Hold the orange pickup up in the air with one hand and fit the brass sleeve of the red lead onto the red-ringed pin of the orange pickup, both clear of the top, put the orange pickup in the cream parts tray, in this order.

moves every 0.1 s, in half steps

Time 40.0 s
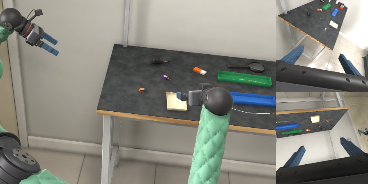C538 R566742560484553583401498483110e547805435 L434766657580560504519481404110e310827678

R498498499 L498498499500500500460
L510500499502500501460
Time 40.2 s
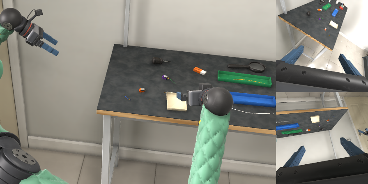C538 R566742560484553583401498483110e547805435 L435766657580560504519481404105e310827678

L526504499502502504460
L552510498503502506460
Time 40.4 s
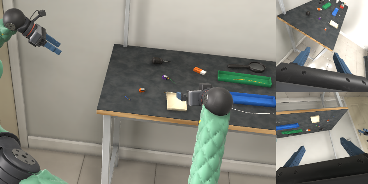C538 R566742560485553583401498483110e547805434 L438767657579561504518483403061e313826680

L574516499504502509460
L595520499506504513475e607488534
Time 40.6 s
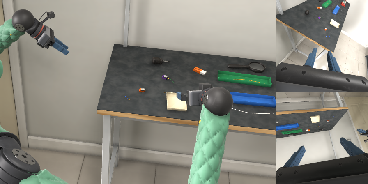C538 R566742560485554583401498483110e547805435 L445769657577563504518484403033e319823683

L609522498506506513500
R498496496 L618524496508506514500
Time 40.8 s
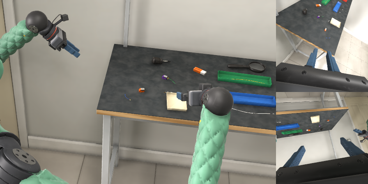C538 R566742561484554583401498483110e547805435 L459772657573568504517488402028e332822686

L618526496507504516500
L618524496507504516500
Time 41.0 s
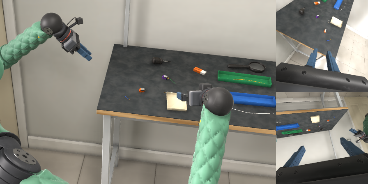C538 R566742560484554583401498483110e547805434 L472775657569572505516492402028e346821688

R496496500 L618524496507506516500e633498498
L619524497508506514500
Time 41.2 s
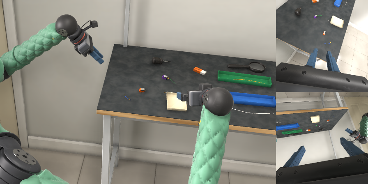C538 R566742560485553583401498483110e547805434 L481777656566575506515495401028e359820688

L618526499506506513500
L620526500505506515500
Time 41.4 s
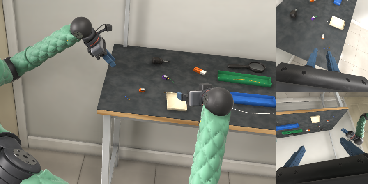C538 R567742560484553583401497483110e547805434 L497781656561579506512498401028e371819687

L618524499505506515500
L618524499505506515500
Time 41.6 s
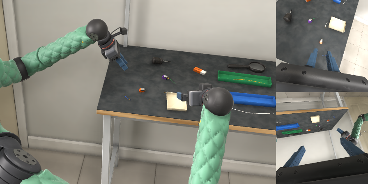C538 R566742560484553583401498483110e547805434 L510784656556583506510501400028e383816686

L616524500505506515500e608480472
R496496500 L618524499505506515500e611478467
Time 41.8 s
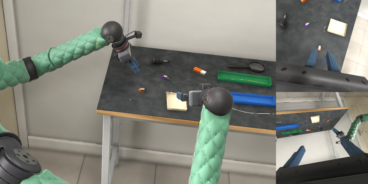C538 R566742560484553583401498483110e547805434 L523787656551586507507503400028e394813683

L617524498506506513500e608474465
L618524499506508513500e607468462
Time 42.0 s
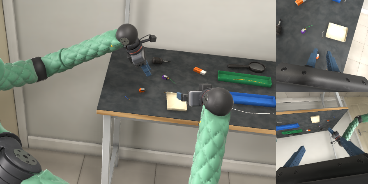C538 R566742560484553583401498483110e547805434 L535790656547588508505506400028e405810680

L616524500505508515500e605462459
R496494500 L618524499504508514500e609458452
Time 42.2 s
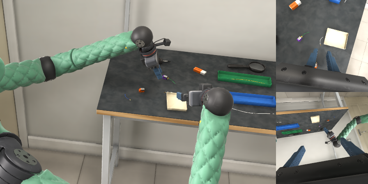C538 R566742560484553583401498483110e547805434 L548793655541591508501508400028e416806676

L616524500504506514500e604458447
R496496500 L595538499498506511500
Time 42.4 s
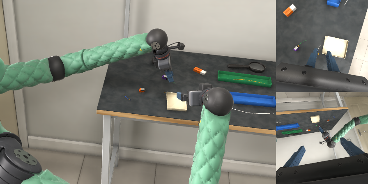C538 R566742560484553583401498483110e547805435 L557795655538592508499509400028e426802671

L558556496491506504500
L524560498487504499500
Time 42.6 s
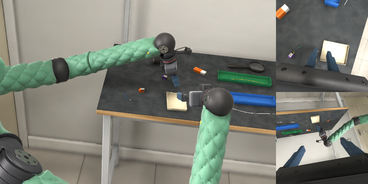C538 R567742560484553583401497483110e547805435 L565803655535594503496505400028e430801668

L505546499489502496500
L499524497493502496500
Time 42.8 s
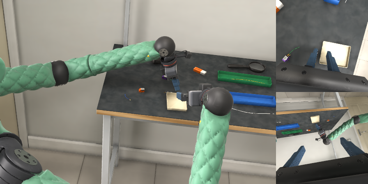C538 R566742560485553583401498483110e547805435 L566807655536593499496501400028e430804667

hold
hold
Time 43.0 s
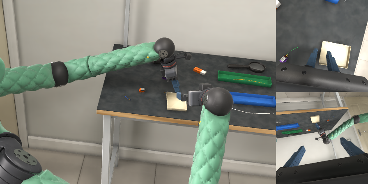C538 R566742560485553583401498483110e547805434 L566808654536593499495500400028e430806667

hold
R497496501
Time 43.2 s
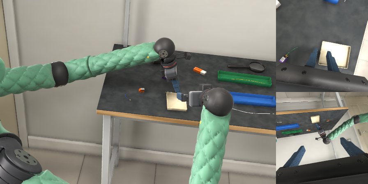C538 R567742560485553583401498483110e547805434 L566808654537593499495501400028e430806667

hold
hold
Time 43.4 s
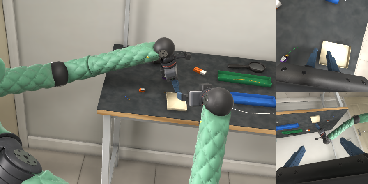C538 R566742560484553583401498483110e547805435 L566808655537593499495500400028e429806667

L495494501
hold
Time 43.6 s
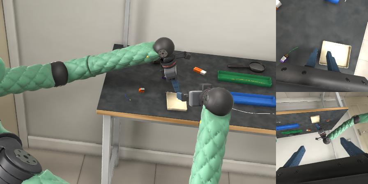C538 R567742560484553583401498483110e547805435 L565808655537593499495500400028e429806667

L495494501
hold
hold
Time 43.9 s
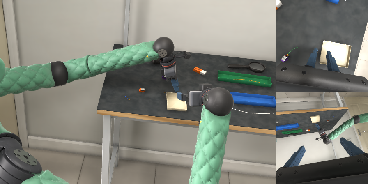C538 R566742560484553583401498483110e547805434 L565808655537593499495500400028e429806667

hold
L497516501500496500500
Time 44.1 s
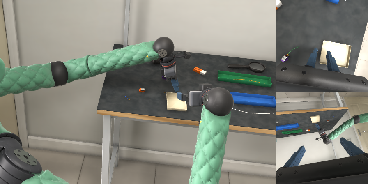C538 R567742560484553583401498483110e547805434 L565808655537593499495500400028e429806667

L495536501500494500500
L495540501500494500500
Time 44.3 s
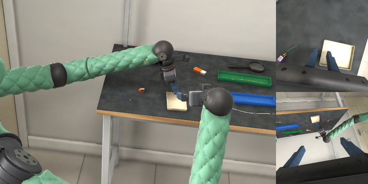C538 R566742560484553583401498483110e547805434 L565812655536593500497500400028e428808667

L497528501e504520486
L498516499
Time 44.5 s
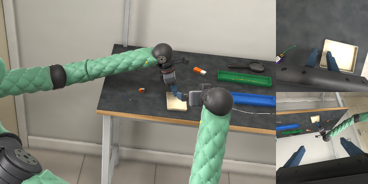C538 R567742560484553583401498483110e547805434 L565816655536593500499500400028e427810666

R496496500
hold
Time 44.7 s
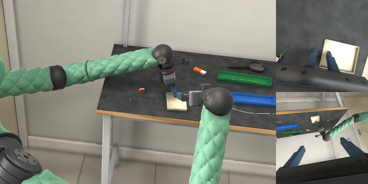C538 R566742560484553583401498483110e547804434 L565816655536593500499501400028e427810666

L496496500498500499472
hold
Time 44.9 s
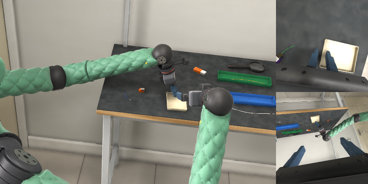C538 R566742560484553583401498483110e547804434 L565816655537593499499500400012e427810666

L497496501500500500500
hold
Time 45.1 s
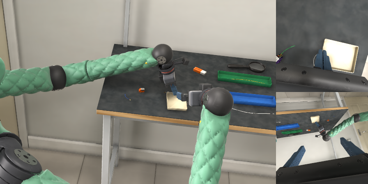C538 R566742560484553583401498483110e547804434 L565816655537593500499500400001e427811666

hold
hold
hold
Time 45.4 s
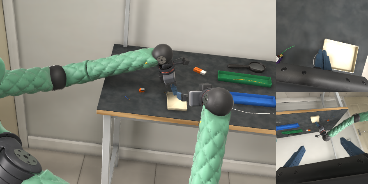C538 R566742560484553583401498483110e547804434 L565816655536593500499500400000e427810666

hold
L499496497
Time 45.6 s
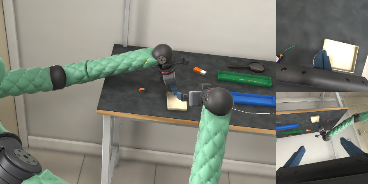C538 R566742560484553583401498483110e547804434 L565816655536593500499500400000e427810666

hold
hold
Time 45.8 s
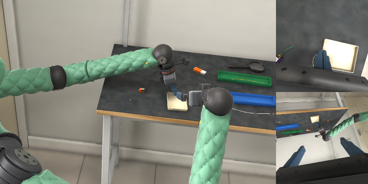C538 R566742560484553583401498483110e547804434 L565816655536593500499500400000e427810666

hold
L497480501
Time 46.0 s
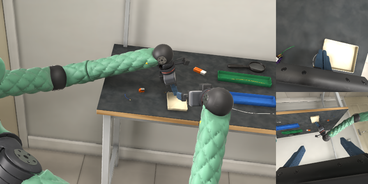C538 R566742560484553583401498483110e547804434 L565816655536593500499500400000e427810666

L496460500
L488440505
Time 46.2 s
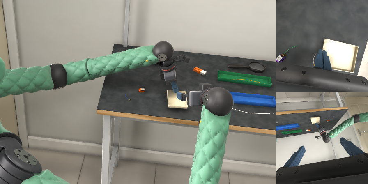C538 R566742560484553583401498483110e547804434 L565811655536593500499500400000e428808666

L472434512
L440450528
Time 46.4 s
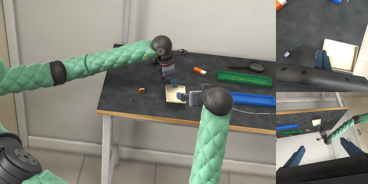C538 R566742560484553583401498483110e547804434 L561804656537593500499500400000e427806668

L408470544e441514535
L390486555e422526540
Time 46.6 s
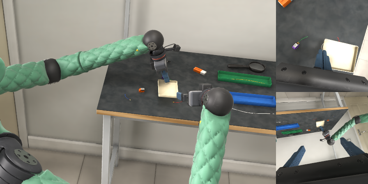C538 R566742560484553583401498483110e547804434 L551802662537593500499501400000e421807673

R497496501 L384488558e413522542
R497498501 L386490554e413518540
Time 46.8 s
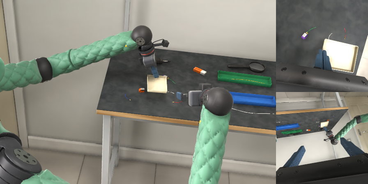C538 R566742560485553583401498483110e547805434 L539801668537593500499501400000e411809678

L387490553e412514537
L399492548e420512530
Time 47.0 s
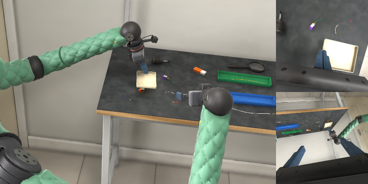C538 R566742560484553583401498483110e547805434 L528800673537593500499501400000e400811682

R498496499 L413492542
L433494533
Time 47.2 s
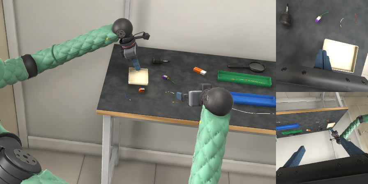C538 R566742560484553583401498483110e547805434 L520800677537593500499501400000e392811685

L456494521
L478498510
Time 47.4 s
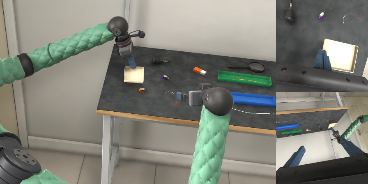C538 R566742560484553583401498483110e547805434 L516799679537593500499500400000e388811687

hold
hold
